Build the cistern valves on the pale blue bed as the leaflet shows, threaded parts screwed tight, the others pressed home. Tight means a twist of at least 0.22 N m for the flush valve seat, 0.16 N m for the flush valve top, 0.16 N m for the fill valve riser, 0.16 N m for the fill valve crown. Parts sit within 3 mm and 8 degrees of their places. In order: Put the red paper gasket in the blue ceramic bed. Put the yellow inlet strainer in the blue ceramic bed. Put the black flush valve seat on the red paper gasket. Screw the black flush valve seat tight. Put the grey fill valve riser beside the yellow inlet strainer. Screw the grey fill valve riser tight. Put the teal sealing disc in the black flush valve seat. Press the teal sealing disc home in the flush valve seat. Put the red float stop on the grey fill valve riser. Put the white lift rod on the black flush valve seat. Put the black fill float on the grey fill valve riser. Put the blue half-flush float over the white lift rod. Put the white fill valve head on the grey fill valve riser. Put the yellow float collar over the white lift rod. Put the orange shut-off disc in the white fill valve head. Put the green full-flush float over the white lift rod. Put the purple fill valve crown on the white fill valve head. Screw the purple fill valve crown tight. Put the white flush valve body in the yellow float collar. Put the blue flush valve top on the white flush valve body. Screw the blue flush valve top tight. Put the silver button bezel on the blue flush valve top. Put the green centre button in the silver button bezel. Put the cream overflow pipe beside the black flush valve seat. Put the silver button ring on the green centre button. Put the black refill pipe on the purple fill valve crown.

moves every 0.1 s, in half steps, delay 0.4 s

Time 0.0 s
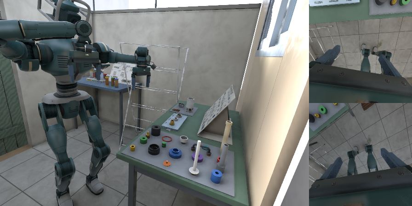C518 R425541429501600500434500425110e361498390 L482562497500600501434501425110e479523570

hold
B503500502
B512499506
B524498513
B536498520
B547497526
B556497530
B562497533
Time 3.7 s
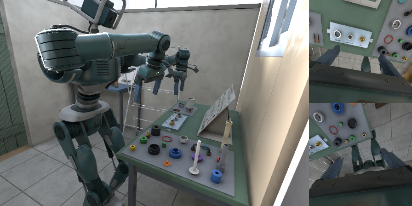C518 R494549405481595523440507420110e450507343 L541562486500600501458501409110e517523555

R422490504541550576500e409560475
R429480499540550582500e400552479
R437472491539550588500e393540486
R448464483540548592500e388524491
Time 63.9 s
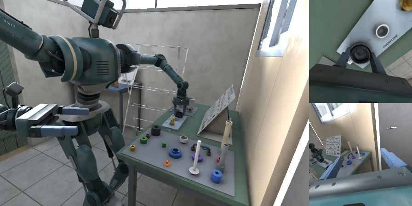C518 R457551349598503518518500402110e382477345 L551612520500600501400500505054e506520568

L500500498496586497500e497498504
L498500500496568497500
L498500498496552497500
L498500498496534497500
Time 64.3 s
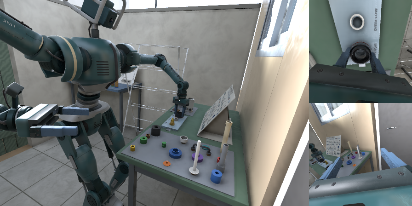C518 R457551349598503518518500402110e382477345 L551612520499600501434499575053e507520567

hold
hold
L498500500496500497500
hold
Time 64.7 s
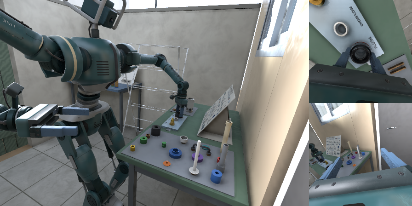C518 R457551349598503518518500402110e382477345 L551612520499600501474498597053e507520567

hold
L498500500496534499500
L498500498496564497500
L498500500496550497500e499494504
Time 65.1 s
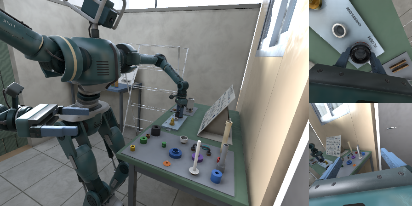C518 R457551349598503518518500402110e382477345 L551612520499600502478498598054e507520567

L498500500496522499500
L500500500
hold
L500500500500508500514
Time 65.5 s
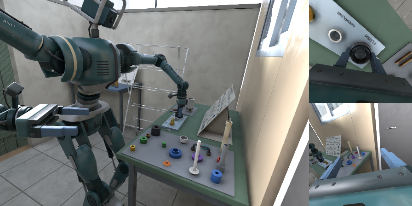C518 R457551349598503518518500402110e382477345 L551612520500600501503499600054e507520567

hold
hold
hold
L500500500
hold
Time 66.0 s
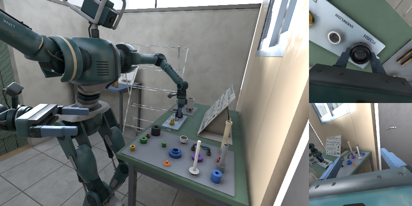C518 R457551349598503518518500402110e382477345 L550612520500600501505499600054e507519567

hold
L500482500
L500462500
L500446500
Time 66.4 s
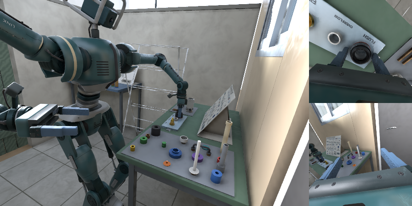C518 R457551349598503518518500402110e382477345 L550612520500600500508500600068e507519567

L500444500
L500462502
hold
hold
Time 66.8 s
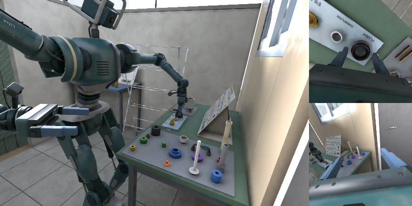C518 R457551349598503518518500402110e382477345 L550607520500600500508500600068e505518569

hold
L500500500
B500500499
B500500493
B500500483
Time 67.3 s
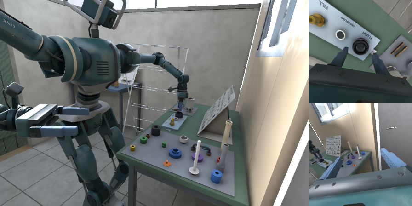C518 R457551349598503518518500402110e382477345 L550601520500600500508500600068e503517571

B500500470
B500500457
B500500446
B500500437
B500500430
